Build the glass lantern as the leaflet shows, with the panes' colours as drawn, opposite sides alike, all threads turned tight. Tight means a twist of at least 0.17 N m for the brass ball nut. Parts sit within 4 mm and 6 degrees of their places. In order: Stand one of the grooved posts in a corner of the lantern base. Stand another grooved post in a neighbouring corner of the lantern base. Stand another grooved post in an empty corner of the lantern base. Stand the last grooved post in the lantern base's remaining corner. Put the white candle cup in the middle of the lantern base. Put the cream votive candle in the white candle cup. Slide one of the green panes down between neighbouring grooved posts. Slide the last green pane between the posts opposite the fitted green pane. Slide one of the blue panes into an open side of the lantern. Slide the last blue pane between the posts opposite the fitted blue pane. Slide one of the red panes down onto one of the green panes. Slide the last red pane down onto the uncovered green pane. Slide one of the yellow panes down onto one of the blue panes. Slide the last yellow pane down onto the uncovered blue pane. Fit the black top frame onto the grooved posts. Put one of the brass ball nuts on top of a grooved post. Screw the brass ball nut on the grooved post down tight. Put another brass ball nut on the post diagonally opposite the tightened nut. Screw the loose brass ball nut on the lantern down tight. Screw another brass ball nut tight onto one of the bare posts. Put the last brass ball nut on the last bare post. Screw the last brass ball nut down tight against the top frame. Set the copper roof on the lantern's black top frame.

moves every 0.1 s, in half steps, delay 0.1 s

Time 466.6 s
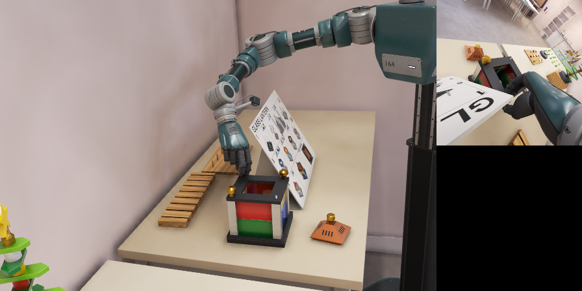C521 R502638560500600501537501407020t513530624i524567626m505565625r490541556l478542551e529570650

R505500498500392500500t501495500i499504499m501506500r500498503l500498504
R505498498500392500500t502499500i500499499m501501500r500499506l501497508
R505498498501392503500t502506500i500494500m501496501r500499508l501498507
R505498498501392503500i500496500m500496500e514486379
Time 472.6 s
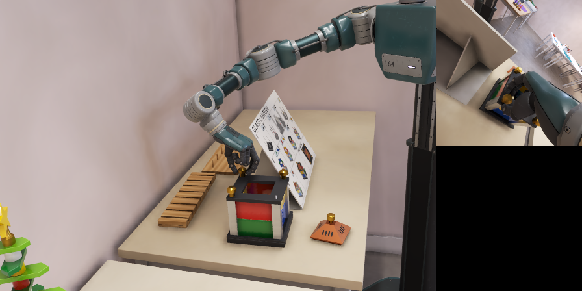C521 R502638560500600499599499486023t515529624i524566626m506569625r490540565l479539559e528574620

R504498500504398502500t500499500m500501500
R504496500502434501500t500501499i500499499
Rt500511497i499496498m500496499r500500498l500500499
Rt501520494i498492497m500492497r500500497l500500497
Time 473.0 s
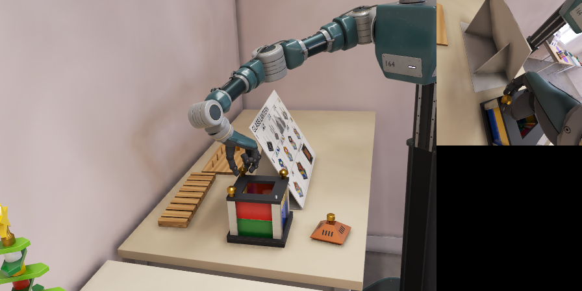C521 R503638559501600499586499550024t515528625i525563626m506570625r490540566l479539560e531571605

Rt502524492i498489496m500490496r500500497l501500497
R504498500502506501500t503522493m500493498r500500497l501501497
R506498501502542501500t504521493i498488496r500500497
R507498499501584503500r500500497l500500498e487508547
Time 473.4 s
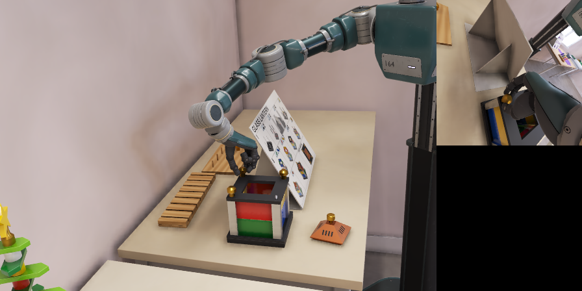C521 R503638559501600500588499547017t514532624i524564625m506564623r490540562l479540556e531571606

R504498500500604500500r500500497l500500498
R504498500498608499500l500500498
R504498500498608499500r500501497l500501498e489512612
R504498502500608500500
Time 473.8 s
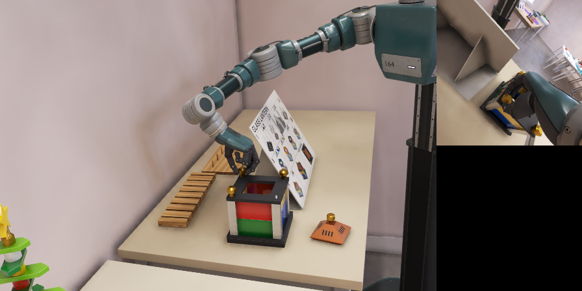C521 R502638560500600500597500476017t514532624i524563625m506564623r490540559l479540553e528574626

R504498500500608500500
R504498500498608499500t505521492r499501499l500501499e510500614
R504498500497606501500
R503498499497598501500t504518494i498489497m500496499
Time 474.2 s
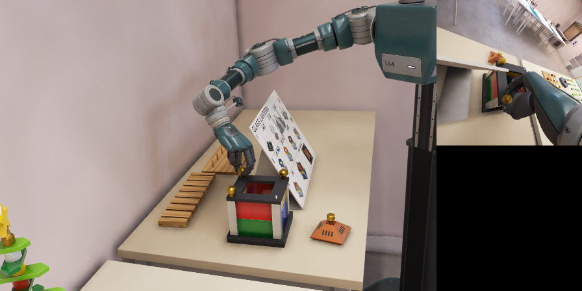C521 R502638560500600501552501414017t514532624i524564625m506564623r490542557l478541552e529573649

R504496497498568499500t501507498i499495499m500498499
R504496497498530499500t499499500i500499500m500500499r501499500l500499501
R502498496499478502500t500498500i500501500m500501500
R503498499499432502500t500499500i500502500m500502500
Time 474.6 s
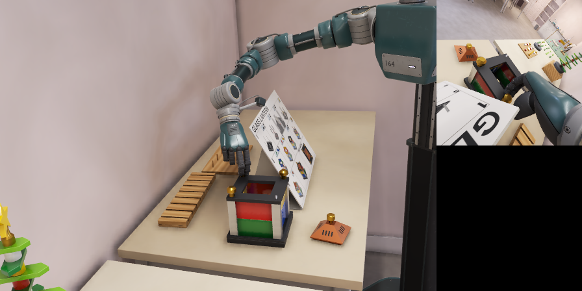C521 R503638560500600501517501401020t514530624i525564626m506565623r490541557l478541552e530573654

R504500497500406500500t500498500i500502500m500502501
R504500497500396500500t500497500i500503499m500503500
R505498498500392500500t500498500m500501500
R507498499500390500500t501500500i499499500m500502501r500499504l501499504
